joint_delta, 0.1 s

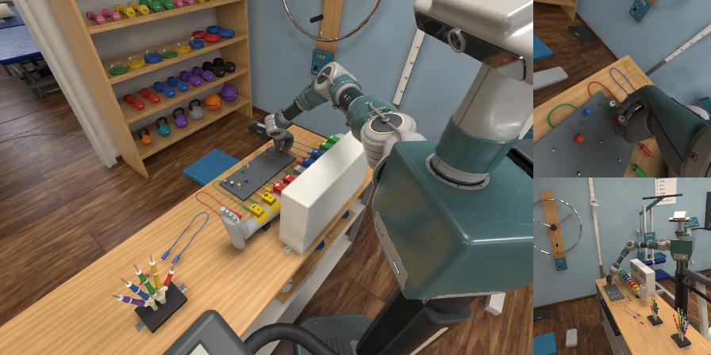R joints 67 88 -121 65 68 -51 120, 216 -754 801, 0 0 -100, -49 -87 0, 15, tips 15 32 124, 21 63 125, 4 62 125, -13 61 122, -27 63 109. Torso joints 749. Base. Camera 340 265 1577, -4 -73 -68, -100 6 -1

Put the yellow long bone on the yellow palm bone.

R497497498497502504502493t500502500i500495500m500495500r500494500l500494500 B500500500
